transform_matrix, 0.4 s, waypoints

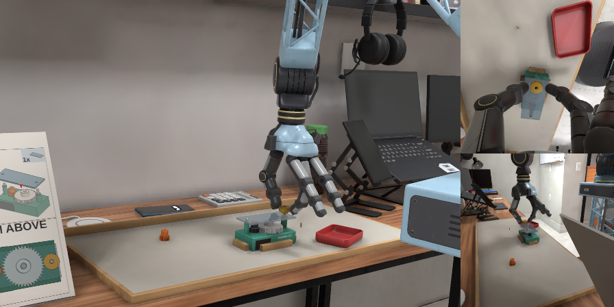R 605 -65 104, 0 0 -100, -100 8 0, 32, tips 0 -29 176, 30 124 157, 0 26 177, -30 125 157. Base. Camera -203 962 422, 68 -71 -16, -72 -70 5
matrix: -0.079 -0.997 -0.001 0.605 -0.997 0.079 0.002 -0.065 -0.002 0.001 -1.000 0.104; gripper: 0.032; thumb: 0.000 -0.029 0.176; index: 0.030 0.124 0.157; middle: 0.000 0.026 0.177; ring: -0.030 0.125 0.157
base: 0.000 0.000 0.000

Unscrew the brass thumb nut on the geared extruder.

matrix: -0.559 -0.829 -0.005 0.605 -0.829 0.559 0.002 -0.064 0.001 0.005 -1.000 0.102
